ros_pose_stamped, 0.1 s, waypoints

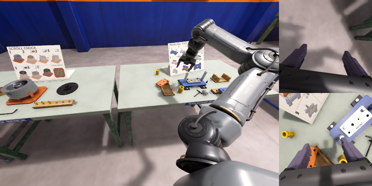R 47 -817 1046, 5 -37 -93, -97 19 -13, 80. L 503 96 635, 23 -25 -94, -36 -92 16, 94. Base. Head -73 43. Camera 184 -79 1397, 21 -70 -68, -96 -29 0
right_pose: {position: {x: 0.0469, y: -0.8168, z: 1.0456}, orientation: {x: 0.614, y: -0.767, z: 0.163, w: 0.095}}
right_gripper: {position: 0.0802}
left_pose: {position: {x: 0.5029, y: 0.0957, z: 0.6350}, orientation: {x: 0.970, y: -0.170, z: 0.136, w: 0.105}}
left_gripper: {position: 0.0940}
base: {forward: 0.0000, left: 0.0000, turn_left: 0.000}
head: {pan: -1.278, tilt: 0.752}

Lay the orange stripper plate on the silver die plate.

right_pose: {position: {x: 0.1167, y: -0.7939, z: 1.0412}, orientation: {x: 0.558, y: -0.822, z: 0.105, w: 0.050}}
left_pose: {position: {x: 0.5030, y: 0.0957, z: 0.6349}, orientation: {x: 0.970, y: -0.170, z: 0.136, w: 0.105}}
base: {forward: 0.0003, left: 0.0001, turn_left: 0.000}
head: {pan: -1.276, tilt: 0.752}
